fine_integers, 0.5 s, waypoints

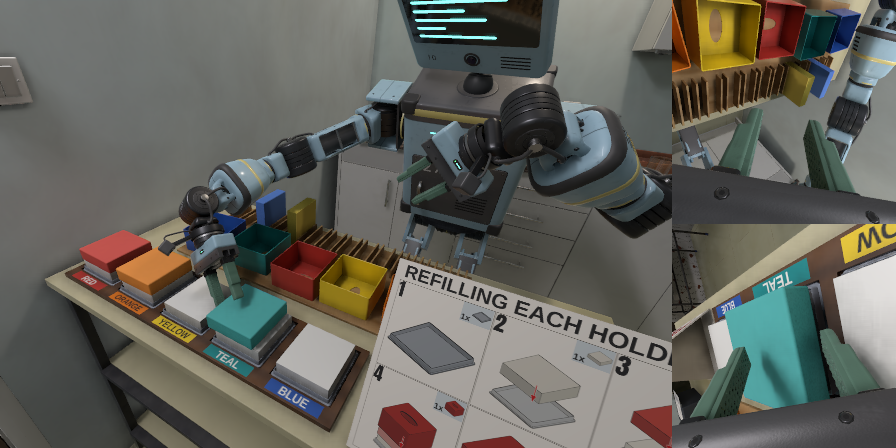R 720 -319 877, 35 64 -68, 0 -73 -69, 63. L 529 -29 1126, -22 -70 -68, 0 -70 72, 38. Base. Camera 1068 85 1339, -79 -38 -49, -46 88 5
72021,-31865,87718,-23541,1638,-4243,6327,52854,-2931,112591,23308,-1066,-2571,3780,0,0,0

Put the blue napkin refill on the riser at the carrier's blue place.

72007,-30334,88120,-23557,1648,-4240,6327,52843,-2940,112587,23307,-1066,-2573,3780,7,-8,0
